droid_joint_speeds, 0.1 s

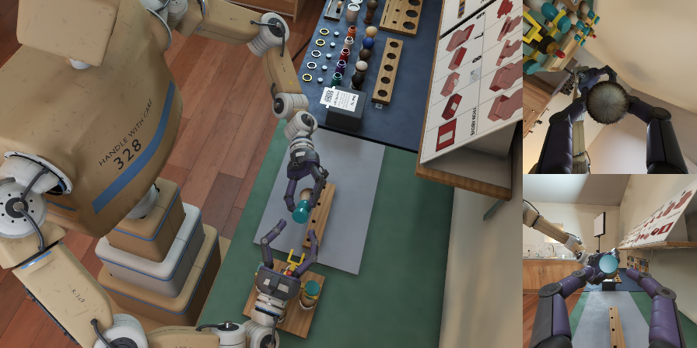R joints 49 26 -67 59 -16 65 137, 463 -48 287, 3 96 27, 100 -3 -2, 48, tips 0 -33 146, 0 32 146. L joints 57 38 -93 90 18 24 -74, 464 20 284, 31 -95 7, 63 26 74, 28, tips 0 20 146, 0 -24 146. Torso joints 593. Base. Camera 507 -470 1151, -16 52 -84, 95 33 2

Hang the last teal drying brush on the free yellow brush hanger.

[-0.01, -0.08, 0.06, 0.16, -0.01, -0.28, -0.01, 0.62, 0.000, 0.000, 0.000, 0.000, 0.000, 0.000, 0.00, 0.00, 0.00, -0.01, 0.00, 0.00, 0.00, 0.90, 0.000, 0.000, 0.000, 0.000, 0.000, 0.000, 0.000, 0.000, 0.000, 0.00]
